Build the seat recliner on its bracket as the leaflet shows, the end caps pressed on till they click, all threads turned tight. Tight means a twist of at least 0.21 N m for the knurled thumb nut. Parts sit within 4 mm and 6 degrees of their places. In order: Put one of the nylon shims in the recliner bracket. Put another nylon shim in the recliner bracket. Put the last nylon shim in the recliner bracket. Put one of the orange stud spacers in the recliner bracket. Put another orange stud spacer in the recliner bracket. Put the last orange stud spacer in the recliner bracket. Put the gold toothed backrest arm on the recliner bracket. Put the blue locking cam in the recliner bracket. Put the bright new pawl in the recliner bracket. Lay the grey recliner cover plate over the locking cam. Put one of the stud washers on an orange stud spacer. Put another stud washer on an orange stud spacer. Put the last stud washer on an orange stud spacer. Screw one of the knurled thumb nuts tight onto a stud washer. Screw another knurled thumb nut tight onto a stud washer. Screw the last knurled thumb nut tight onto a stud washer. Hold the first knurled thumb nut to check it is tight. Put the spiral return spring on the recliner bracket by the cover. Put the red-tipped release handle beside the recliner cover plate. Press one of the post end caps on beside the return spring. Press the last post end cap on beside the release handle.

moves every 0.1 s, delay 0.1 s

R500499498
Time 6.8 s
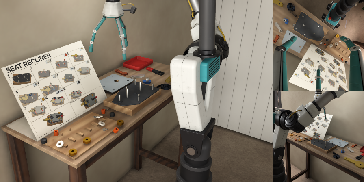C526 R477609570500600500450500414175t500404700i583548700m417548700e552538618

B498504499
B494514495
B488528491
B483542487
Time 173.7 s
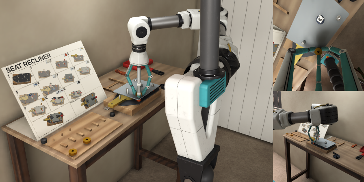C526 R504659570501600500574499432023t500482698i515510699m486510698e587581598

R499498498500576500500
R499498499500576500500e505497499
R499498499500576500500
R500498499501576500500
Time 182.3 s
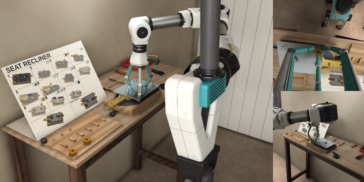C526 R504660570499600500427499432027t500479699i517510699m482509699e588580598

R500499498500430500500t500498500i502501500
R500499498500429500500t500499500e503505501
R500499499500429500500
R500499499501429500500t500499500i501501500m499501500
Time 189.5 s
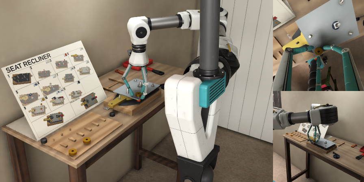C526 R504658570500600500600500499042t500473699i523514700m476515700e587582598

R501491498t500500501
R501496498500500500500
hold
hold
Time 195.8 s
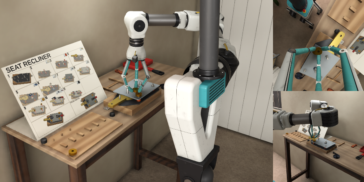C526 R504651571500600499415500552023t500482698i515509698m485509699e588587599

R539487560501488499500
R538487558501488500500
R534488552501489500500
R527490542501491500500t500519494i478485490m522484490
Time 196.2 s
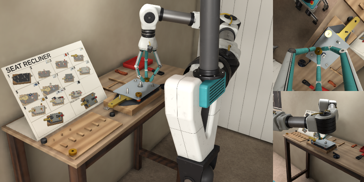C526 R516648590499600500409500541023t500482698i515509698m485509699e604591596

R519493528
R510495515501497499500
hold
hold
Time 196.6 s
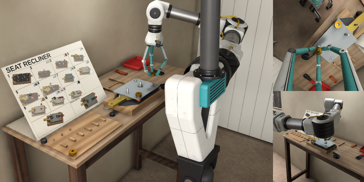C526 R521646598500600500407500536023t500482699i515509698m485509699e608593594

hold
Rt500518494i479485491
hold
R500505498
R500515498499500500500
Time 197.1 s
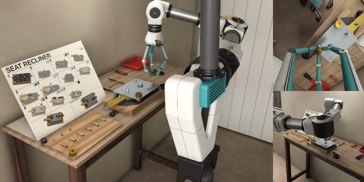C526 R521646598500600500407500536023t500482699i515509698m485509699e608592594

R501524499
R500528499
R501526499
R500520498
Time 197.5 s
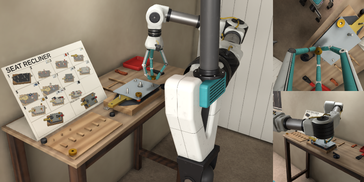C526 R521653598500600499407501536023t500482699i515509698m485509699e609595594

R500514498t500519493i479484490m522484490
hold
hold
Rt500520493i477484489m523483489
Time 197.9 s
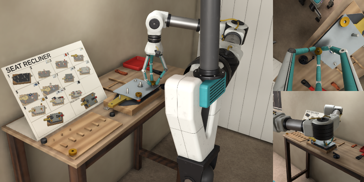C526 R521658598500600499407500536023t500482698i515508698m485509699e609595594

Rt500522492i476483488m525482488
Ri475482488m526481487
Rt500523492
R501499499500512500500t500521493i476483489m525481488
R501499498500535500500i477483489m524482489
R501499498500555501500
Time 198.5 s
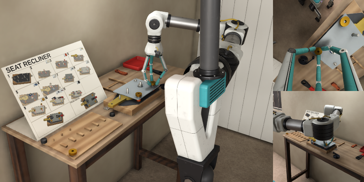C526 R521658598500600499409500541022t500482698i515508698m485509699e609596594

R501499498500568501500e505500499
R501499498500573500500t500520493i478484490m523482489
R501499498500575500500m522482489
R501499498500576500500t500519494
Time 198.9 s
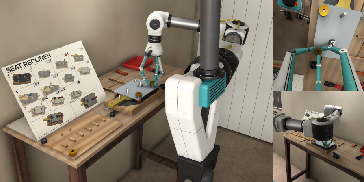C526 R521658598499600500459500591023t500482698i515508698m485509699e610595594

R500499497500576500500m522482490
R500499497500576500500
R500499497500576500500e503499500
R500499497500576500500
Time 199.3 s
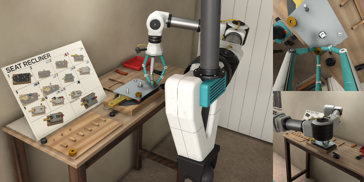C526 R521658598499600500540500592023t500482698i515508698m485509699e610596594

R500499497501576500500
R500499498501576500500
R499499498501576500500
R499499498500576501500
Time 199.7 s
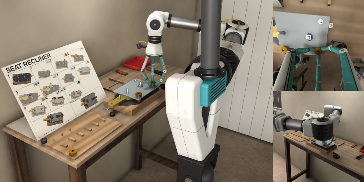C526 R521658598500600501595500532023t500482699i515508698m485509699e610595594

R499499498500576501500
R499499498500576500500m521481490
R499499499500576500500
R499499499500576500500
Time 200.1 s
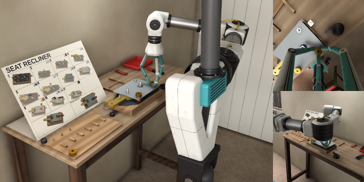C526 R521659598500600501587500451023t500482699i515508698m485509699e609596594

R500499499500576500500
R500499499500576500500
R500499499500576500500
R500499499500575500500
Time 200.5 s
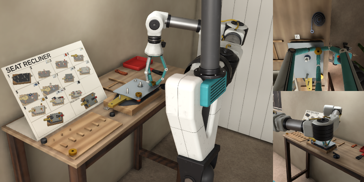C526 R521659598501600500523500403023t500482699i515508698m485508699e609596594

R500499499500575500500
R500499499500576500500
R500499499500576500500
R501499499500576500500
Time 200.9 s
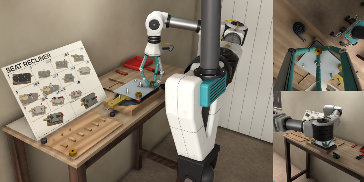C526 R521659598501600500444500417023t500482699i515508698m485508699e609597594

R501499499500576500500
R501499499500564500500
R501499499500541500500
hold
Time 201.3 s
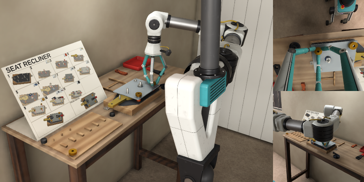C526 R521659598500600499402500480023t500482699i515508698m485508699e609597594

R501499499500508500500
hold
hold
hold
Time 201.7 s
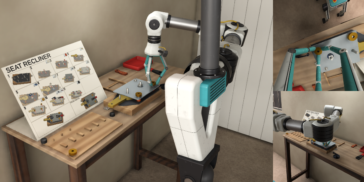C526 R521659598500600499400500492023t500482699i515508698m485508699e609597594

hold
R501499498500498500500t500510497i489492496m511490496
R501499498500494500500t500501500i500500501m500500501
R501499498500474500500t500499500i501500500m499500500
R501500498500453500500t500498500i501500500m499501500
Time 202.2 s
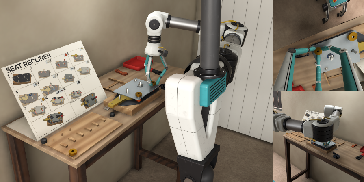C526 R521658598500600499401500488025t500481699i516509699m483509700e609597594

R500500499500436499500t500498500i502500499m499501499
R500499499500428500500t500497500
R500498499500425500500t500498500i502501500m499501500
R500498498500425500500t500499500i501500500
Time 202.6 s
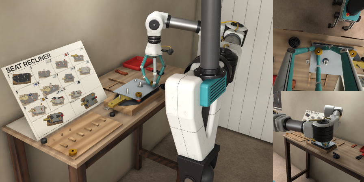C526 R521659598501600499429500429030t500478699i518510698m482510699e609598594

R500498498500424500500
R500498498501424500500i501501500m499501500e502497500
R500499498501424500500t500499500i502502501m498501500
R500499498501424500500m498501500
